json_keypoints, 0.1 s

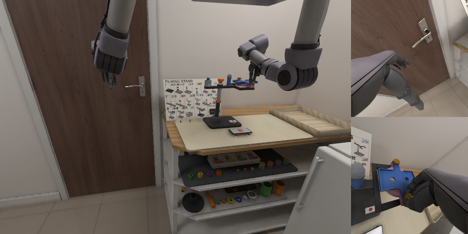R 447 -377 302, 0 0 -100, 72 -69 0, 16, tips 16 29 125, 22 59 125, 5 62 126, -12 42 56, -28 40 51. L 593 425 273, 0 0 -100, -100 0 0, 96, tips 15 12 123, 26 -105 124, 5 -106 125, -16 -106 122, -40 -102 103. Base. Camera -417 247 471, 91 -18 -38, -19 -98 1
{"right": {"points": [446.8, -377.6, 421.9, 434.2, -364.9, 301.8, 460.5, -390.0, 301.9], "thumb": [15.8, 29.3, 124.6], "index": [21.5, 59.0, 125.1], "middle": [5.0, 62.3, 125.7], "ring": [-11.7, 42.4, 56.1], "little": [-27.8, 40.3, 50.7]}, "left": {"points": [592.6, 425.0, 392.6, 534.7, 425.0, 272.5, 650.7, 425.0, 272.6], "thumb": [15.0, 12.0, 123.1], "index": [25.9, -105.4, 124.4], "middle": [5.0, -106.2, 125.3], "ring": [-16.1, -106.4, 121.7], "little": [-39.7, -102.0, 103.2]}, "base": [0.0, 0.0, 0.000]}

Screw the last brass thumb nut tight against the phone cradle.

{"right": {"points": [446.0, -379.1, 421.9, 432.9, -366.5, 301.9, 459.5, -391.9, 301.9], "thumb": [15.5, 29.3, 124.3], "index": [21.5, 59.4, 124.8], "middle": [5.0, 62.9, 125.6], "ring": [-11.5, 42.0, 56.2], "little": [-27.6, 39.6, 50.7]}, "left": {"points": [592.3, 424.6, 392.1, 534.4, 424.5, 272.1, 650.4, 424.5, 272.2]}, "base": [0.0, -0.1, 0.000]}
